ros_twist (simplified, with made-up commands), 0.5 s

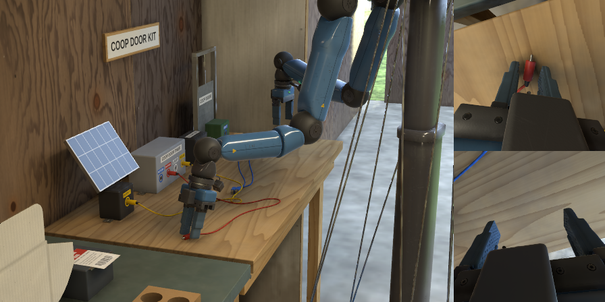R 489 -272 122, 0 0 -100, 0 -100 0, 94. L 304 644 18, 8 30 -95, 97 -26 0, 30. Base. Camera -685 2079 732, 50 -82 -27, -86 -52 -1

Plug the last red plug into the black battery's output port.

right_twist: {linear: {x: 0.000, y: 0.000, z: 0.000}, angular: {x: 0.00, y: 0.00, z: 0.00}}
right_gripper: {position: 0.094}
left_twist: {linear: {x: -0.001, y: -0.001, z: 0.000}, angular: {x: 0.00, y: 0.00, z: 0.00}}
left_gripper: {position: 0.000}
cmd_vel: {linear: {x: 0.000, y: 0.000}, angular: {z: 0.000}}
